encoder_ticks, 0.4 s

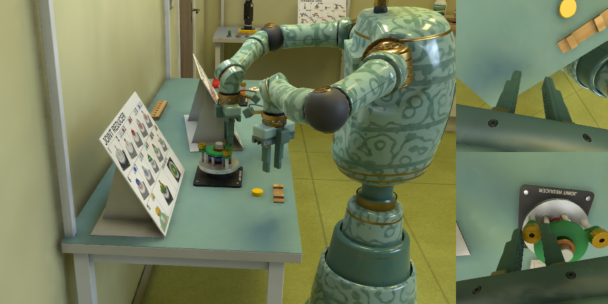R joints 91 12 -103 84 -120 91 24, 479 -23 936, 0 0 -100, -37 93 0, 25. L joints 84 63 -94 135 107 -100 59, 331 240 964, 0 -1 -100, -71 -70 0, 30. Torso joints 366. Base. Camera 307 1572 1538, 10 -92 -37, -99 -11 2
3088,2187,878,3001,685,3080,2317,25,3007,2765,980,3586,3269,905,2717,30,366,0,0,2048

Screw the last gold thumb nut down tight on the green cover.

3041,2196,941,3008,605,3145,2878,0,3007,2765,979,3588,3268,905,2719,30,366,0,0,2048
